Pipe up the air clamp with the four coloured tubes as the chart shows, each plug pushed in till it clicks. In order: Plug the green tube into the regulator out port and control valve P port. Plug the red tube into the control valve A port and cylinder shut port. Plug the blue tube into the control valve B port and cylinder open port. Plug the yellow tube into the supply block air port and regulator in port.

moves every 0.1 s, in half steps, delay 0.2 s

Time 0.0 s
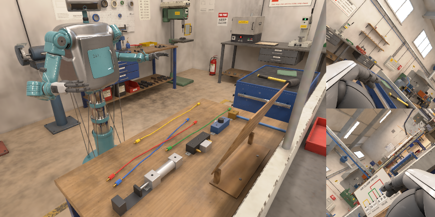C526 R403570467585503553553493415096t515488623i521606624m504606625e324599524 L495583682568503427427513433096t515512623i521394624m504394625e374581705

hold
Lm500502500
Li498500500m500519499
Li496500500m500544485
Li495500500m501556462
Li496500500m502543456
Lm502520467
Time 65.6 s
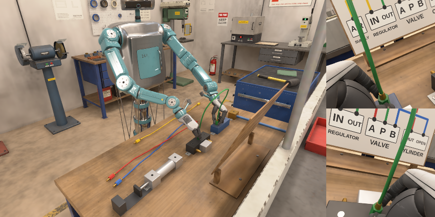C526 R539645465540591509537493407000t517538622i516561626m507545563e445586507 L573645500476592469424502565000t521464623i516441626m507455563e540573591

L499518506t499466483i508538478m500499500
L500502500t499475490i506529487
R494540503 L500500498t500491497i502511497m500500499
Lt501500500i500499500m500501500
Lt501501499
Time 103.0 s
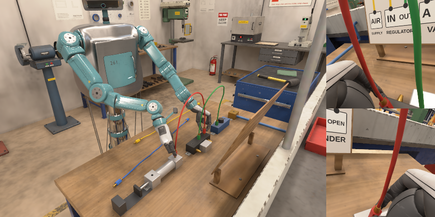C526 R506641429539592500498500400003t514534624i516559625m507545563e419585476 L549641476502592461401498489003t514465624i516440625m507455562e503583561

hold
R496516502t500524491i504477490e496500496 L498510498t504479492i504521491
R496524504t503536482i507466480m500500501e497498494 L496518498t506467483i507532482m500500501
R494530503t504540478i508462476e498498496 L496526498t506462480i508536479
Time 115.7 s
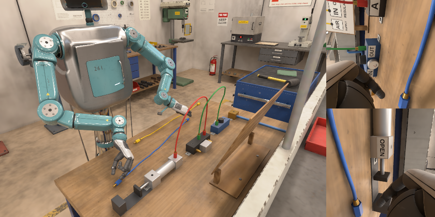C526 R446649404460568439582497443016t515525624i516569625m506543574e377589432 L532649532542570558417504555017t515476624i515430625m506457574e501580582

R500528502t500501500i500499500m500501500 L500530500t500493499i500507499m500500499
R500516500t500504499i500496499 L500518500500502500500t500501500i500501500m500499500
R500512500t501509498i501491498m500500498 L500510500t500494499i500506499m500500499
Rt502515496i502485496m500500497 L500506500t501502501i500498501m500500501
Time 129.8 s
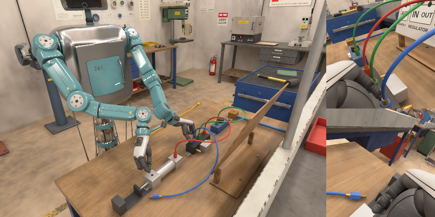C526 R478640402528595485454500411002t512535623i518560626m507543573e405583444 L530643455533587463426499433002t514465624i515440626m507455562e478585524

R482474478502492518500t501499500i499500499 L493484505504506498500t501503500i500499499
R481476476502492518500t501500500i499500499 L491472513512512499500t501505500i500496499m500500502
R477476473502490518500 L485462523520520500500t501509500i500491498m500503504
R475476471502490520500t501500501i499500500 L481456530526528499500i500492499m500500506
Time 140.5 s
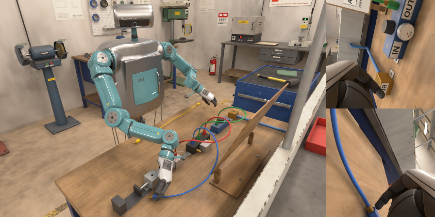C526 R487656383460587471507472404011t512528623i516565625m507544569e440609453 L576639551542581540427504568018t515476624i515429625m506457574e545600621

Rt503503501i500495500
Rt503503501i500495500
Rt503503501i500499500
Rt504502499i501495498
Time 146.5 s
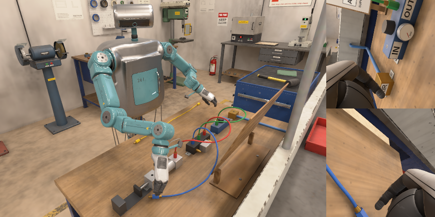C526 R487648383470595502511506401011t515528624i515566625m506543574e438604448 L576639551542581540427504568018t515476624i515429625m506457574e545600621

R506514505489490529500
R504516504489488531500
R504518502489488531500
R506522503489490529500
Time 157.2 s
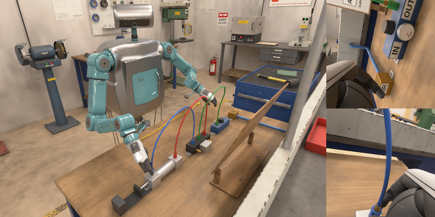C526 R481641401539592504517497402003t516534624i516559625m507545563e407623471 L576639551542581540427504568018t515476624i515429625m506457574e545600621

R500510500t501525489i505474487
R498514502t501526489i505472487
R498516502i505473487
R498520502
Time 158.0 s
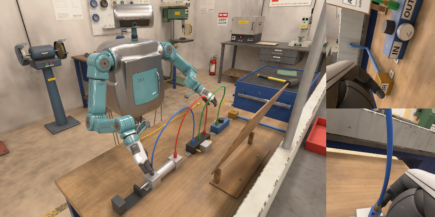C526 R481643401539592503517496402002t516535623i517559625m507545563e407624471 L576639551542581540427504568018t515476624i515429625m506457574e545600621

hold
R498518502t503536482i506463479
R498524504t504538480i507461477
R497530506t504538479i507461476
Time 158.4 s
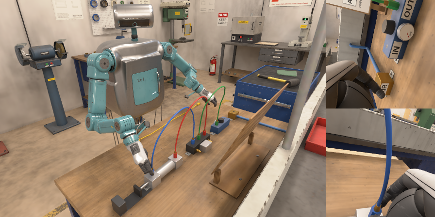C526 R481643401540592503517496402002t516535623i517559625m507545563e407624472 L576639551542581540427504568018t515476624i515429625m506457574e545600621

R495536506
R495540506
R495542506
R497546506506498505500
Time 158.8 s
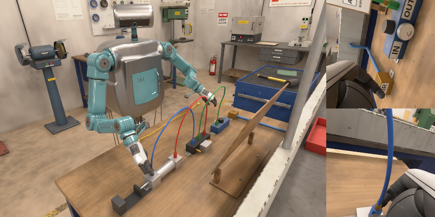C526 R480644401540591502517495402001t517536623i517559625m507545563e407624472 L576639551542581540427504568018t515476624i515429625m506457574e545600621

R495540506
hold
hold
hold
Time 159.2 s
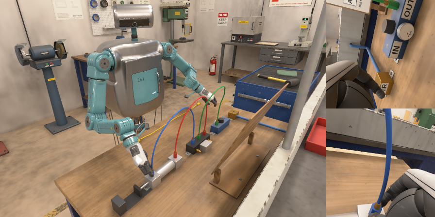C526 R480645402540591502518495402000t518537623i516560626m507545563e406624473 L576639551542581540427504568018t515476624i515429625m506457574e545600621

R500522502
R500508500
R500502500
R500498500t502528487i506468484
R500498500t501510496i502488496
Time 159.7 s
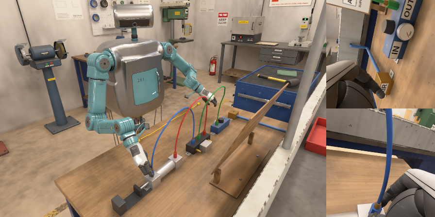C526 R480645402539592503518496402001t518536623i516560626m507545563e406624472 L576639551542581540427504568018t515476624i515429625m506457574e545600621

R500496500t501500500i501500500
Rt501499500i501501500
R498492500500500500500t501499500i500501500
R494480501498498504500t500499499i499501499
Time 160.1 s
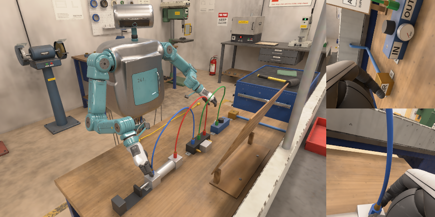C526 R480645402538592504518497402003t518535623i516561626m507545563e407624472 L576639551542581540427504568018t515476624i515429625m506457574e545600621

R486468502493494511500t499495500i499505499m500500502
R475456505488488521500t498490501i499509499m500499505
R465452508483484528500m500497506
R450456513480482536500t498494501i500504500m500498508
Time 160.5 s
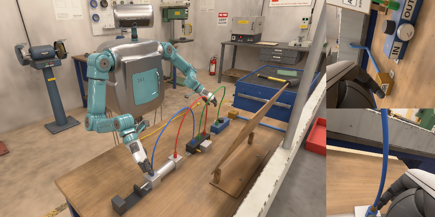C526 R479641402535594503520496402006t518533623i516564626m507545563e406623470 L576639551542581540427504568018t515476624i515429625m506457574e545600621

R438464515477478542500m500500506
R426476516475476544500i500499500m499501505
R420490515475476544500
R416506513477478544500e414462499
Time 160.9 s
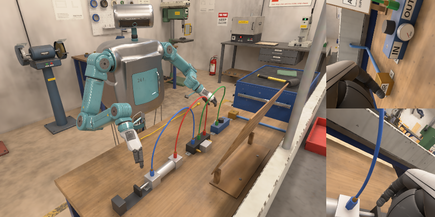C526 R468632404511599492535489407017t516524624i515571625m507542571e398619465 L576639551542581540427504568018t515476624i515429625m506457574e545600621

R417516509475478544500
R419528507475478544500
R425536506475478544500
R437546505475478544500
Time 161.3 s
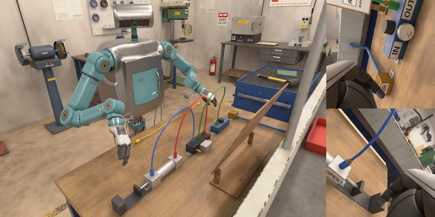C526 R449632406482595473554486417018t516524624i515571625m506543574e380611465 L576639551542581540427504568018t515476624i515429625m506457574e545600621

R451554505477478542500
R470550503480482536500
R486542502485486527500
R496524502492492515500
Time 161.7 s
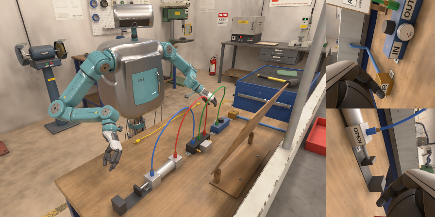C526 R435640407461579453570492429018t516524624i515571625m506543574e367605469 L576639551542581540427504568018t515476624i515429625m506457574e545600621

R500510502
hold
hold
hold
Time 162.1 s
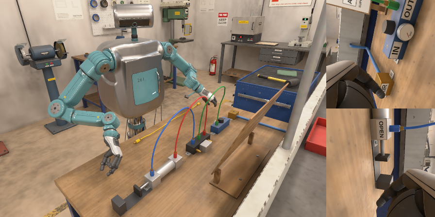C526 R433646407454570445575497434018t516524624i515571625m506543574e367605470 L576639551542581540427504568018t515476624i515429625m506457574e545600621

R500502500 L500502500
Re502490502 Le496492502
Re504484504 L500502500e492484501
Re505480509 Le488478501
Re507478513 Le486476500
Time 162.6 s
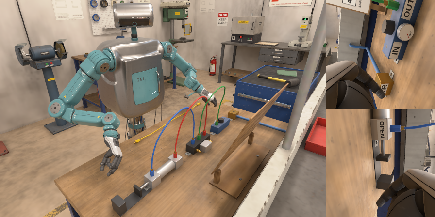C526 R433646407454570445575497434018t516524624i515571625m506543574e367604470 L576639551542581540427504568018t515476624i515429625m506457574e545599621

Re507476513 Le486472500
Re509476513 Le486472498
Re507476511 Le488474499
R500500500e507478509 L500500500e490476499
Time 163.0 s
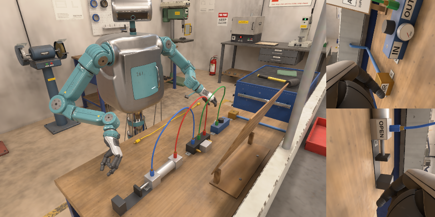C526 R433646407454570445575497434018t516524624i515571625m506543574e368600472 L576639551542581541427504568018t515476624i515429625m506457574e542594621

R500498500e505484507 Le492482499
Re504488504 L500498500e494488499
Le496494500
L500498500
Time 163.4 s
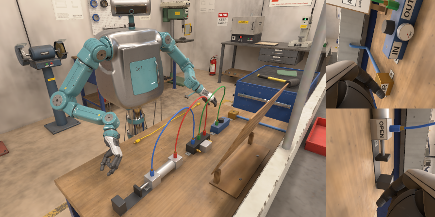C526 R433646407454570445575497434018t516524624i515571625m506543574e370595474 L576639551542581541427504568018t515476624i515429625m506457574e540589620

hold
hold
L483502488502500498500
L463506474
L442508459504498496500
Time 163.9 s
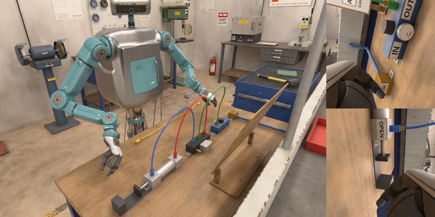C526 R433646407454570445575497434018t516524624i515571625m506543574e370594475 L576639551542581541427504568018t515476624i515429625m506457574e539589621

L429510450507498495500
L424512445507498495500
L424514445507498495500e462544429
L423512447507498495500e462538427
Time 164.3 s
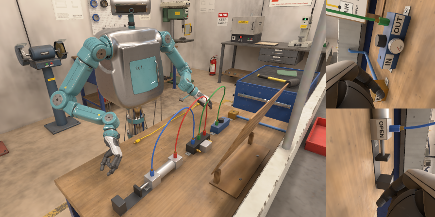C526 R433646407454570445575497434018t516524624i515571625m506543574e370594475 L565641543543579543426504567018t515476624i515429625m506457574e534597612

L421512447507498495500e454536428
L422512445505498494500e429538432
L425512447505498494500e410534440
L436510459506498497500e425522449
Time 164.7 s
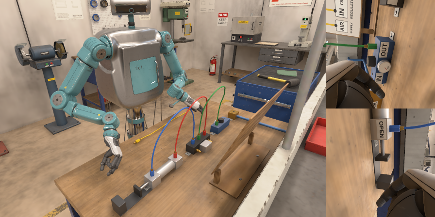C526 R433646407454570445575497434018t516524624i515571625m506543574e370595475 L549643532546575548425503566018t515476624i515429625m506457574e524606597

L453508469504498496500
L476506481
L493502493
hold
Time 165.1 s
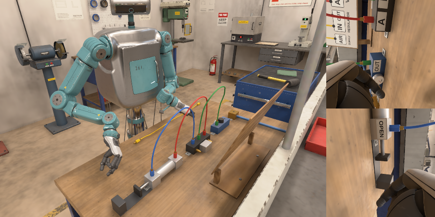C526 R432646407454570445575497434018t516524624i515571625m506543574e370594475 L535645523548571551424504565018t515476624i515429625m506457574e510611586

R500500500
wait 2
B499503500
B496510500
B491520500
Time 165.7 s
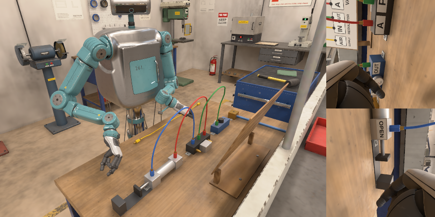C526 R433646407454570445575497434018t516524624i515571625m506543574e370594475 L534646523548571551424504565018t515476624i515429625m506457574e509611585

B487531500
B483541500
B479549500
B477554500
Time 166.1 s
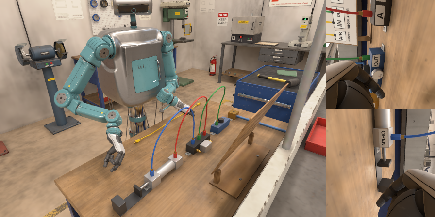C526 R435646415455570445575497434018t516524624i515571625m506543574e373594483 L537646530548571551424504565018t515476624i515429625m506457574e512611593

B476558500
B475559500
B475559500
B476556501
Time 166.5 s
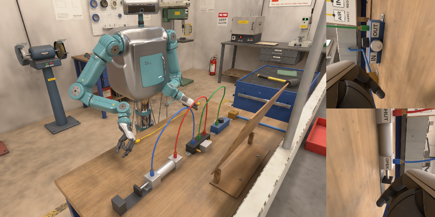C526 R444646439454570445575497434018t516524624i515571625m506543574e382594507 L546646554548571551424504565018t515476624i515429625m506457574e521611617

B478552501
B481545500
B485537500
L498500498 B489527500
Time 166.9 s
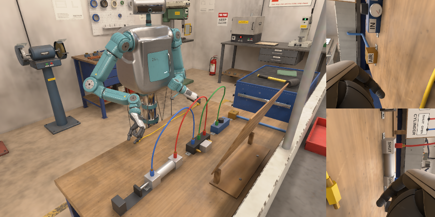C526 R454646464455570445575497434018t516524624i515571625m506543574e392594532 L556646580548572551424504565018t515476624i515429625m506457574e530611642

B493517500
hold
hold
hold
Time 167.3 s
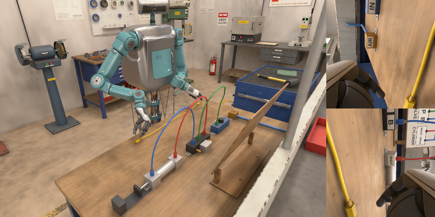C526 R459646477454570445575497434018t516524624i515571625m506543574e397594545 L561646594548572551424504565018t515476624i515429625m506457574e535611656

hold
hold
hold
hold
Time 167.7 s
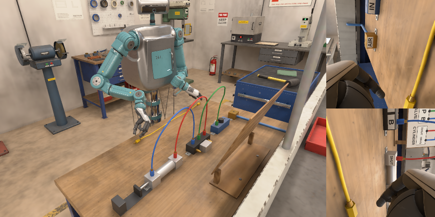C526 R459646477455570445575497434018t516524624i515571625m506543574e396594545 L560646593548571551424504565018t515476624i515429625m506457574e535611655

R498510500t500502500i500498500 L500510502t500498500i500503500
R498522504t500504500i500496500 L500522504i500502500
R498540504 L500540504500502500500t501493499i501508499m500500499
R500550504t500502500i500498500 L500550504t500498500i500503500m500500501
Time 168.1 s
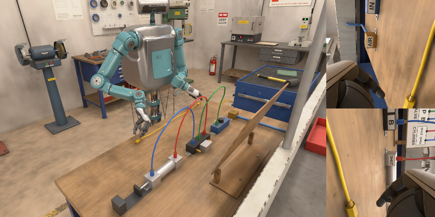C526 R459646477455570445575497434018t516524624i515570625m506543574e397595545 L560646593548571551424504565018t515476624i515430625m506457574e535611656

R500544502t500507498i500493498m500500499 L500544504t500496500i500506499m501500500
R500528502t499500500i500499500m500501501 L500528502t499501501i499499500m500500501
R500516500t500506499i500494499m500500499 L500516500t500497500i500504499
R500512500t500510498i501490498m500500497 L500512498t500501500i500498500
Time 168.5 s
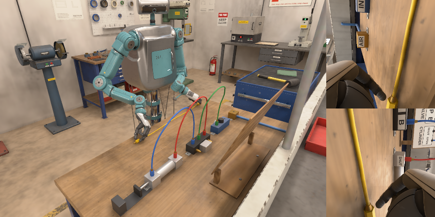C526 R459655478454570445575497434012t516528624i516567625m506543573e399597548 L560655594548571551425504566011t516472624i516435625m506457574e534611657

Rt501500500i499500500m500500501
Rt501495501i499504501 Lt502502501
Rt502493501i500505501m500500502 Lt503502501i499497501
Rt502502500i500497500 Lt503496501i500501501
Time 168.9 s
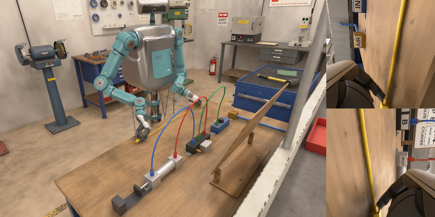C526 R459657478455570444575497434005t514533623i515562624m506543572e400598548 L560657594548571551425504566010t513471624i516436624m506457574e533611656

Rt503511498i502490498m500500497 Lt503495500
Rt503517495i502484495 Lt503494500i500504500
Rt503515496m500500497 Lt502493500i500506500
Ri503485495m500500497
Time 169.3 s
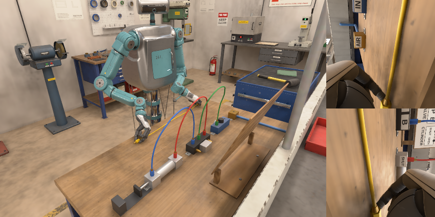C526 R459657478455570444575497434006t514532623i515563625m506543573e400598548 L560657594548571551425504566010t512471625i515435626m506457574e533611656

Rm500500497 Lt503494500i501507500
Rm500500497 Lt503495498i501506498
Ri502486495m500500497 Lt503488496i502512496m500500497
Lt504483494i503518493
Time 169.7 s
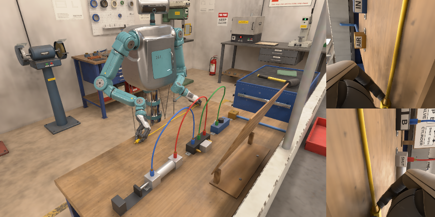C526 R459657478455570444575497434003t514534623i516562625m506543569e400598548 L560657594548571551425504566005t513467625i515437626m506457574e533611656

Rt502513496m500500497 Lt504482494i503518493m500500497
Li503519493m500500497
Lm500500497
Rm500501498 Li503517494m500500497
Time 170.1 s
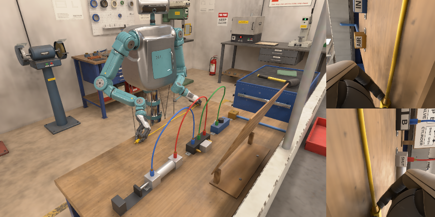C526 R459657478455570444575497434003t514534623i515562624m506543566e400598548 L560657594549571550425505566003t513465624i515438626m506457572e533611656

hold
Lm500500497
hold
hold
R498496500507500495500t503518494i503481493m500501500 L500496504495500508500t504478491i504522491m500500497
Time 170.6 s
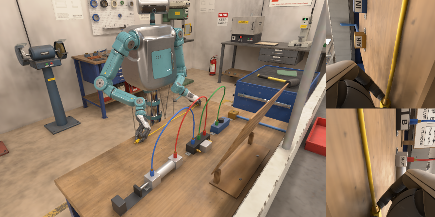C526 R459657478455570444575497434004t514534623i515562624m506544563e400598548 L560657594548571551425504566003t513465624i515439625m506456567e533611656

R496486500513500487500t503519493 L501484506489500513500t504477491i504523491
R498474500520500482500t503517494i503483494 L505472507480500518500t503476491
R500466502527500477500t501510497i502490497m500500499 L507468507475500523500t501483494i503517494m500499498
R505470507529502475500t500507498i501493498 L513472511473502525500t501485495i502514495e526490553
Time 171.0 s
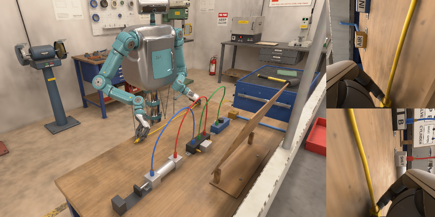C526 R458656478459576449575496434003t515534623i516561624m506545563e398596547 L560655594544577546425503566002t515465624i515440625m506456564e534611659

R509478511529502475500 L516480516471502525500t501483494i503516494
R510484515529502475500e477464475 L520484518471502525500t501489497i502511497
R514486518529502473500t500509498i501492498e479464476 L522486521471502525500t500489497
R518488522529502473500m500500501 L524488523471500525500
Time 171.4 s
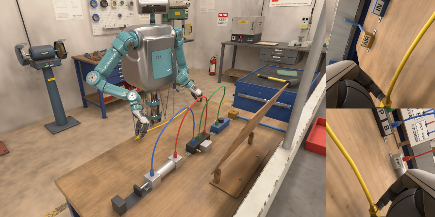C526 R460651480474590466574496433004t515534624i516561624m506545562e392589542 L563651596528591529425503566003t514466624i516440625m506455563e539610670

R521490526529502475500 L525490525471500525500t500488496
R525490533529502475500 L527492527471502527500
R528492537531502475500 L529492527471502527500
R534492540529500475500 L531492530471500525500
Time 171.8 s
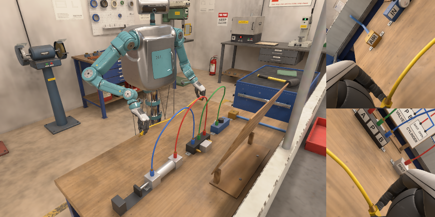C526 R465649486492599487572497431004t515534624i516561625m506545563e388583538 L567648600510599509425502566003t514466625i516440626m506455563e544604684

R538492542529500473500 L531494530471500525500
R539494547529500473500 L531494530471498525500
R541496549529502475500 L531494530471498527500e532434554
R547494549529504475500 L533494528471496527500e533436544
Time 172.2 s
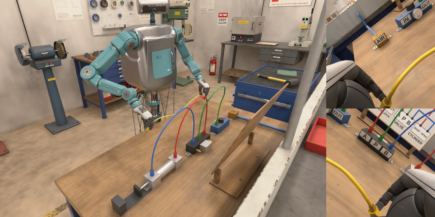C526 R473647496511599508571498430004t514534624i516561625m506545563e386580537 L573647605491599488425502566003t513466624i516439626m506455563e550593699

R555490548529506475500 L536492522471494525500e532442534
R568486544527508475500 L541488511471492525500
R580484541527510475500 L545484497473490525500
R589484536525510477500 L544482481476490521500
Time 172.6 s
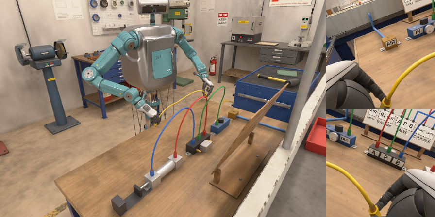C526 R485645507529592527569500427004t514534624i516561625m506545563e388582537 L579645610474591467422500563003t513466624i516439626m506455563e557580708

R597482535520510480500 L538482468478490518500
R599484531516508484500 L531482455480490516500
R601484529514508485500 L526484447482492514500
R604484528513508487500 L523486440485492512500
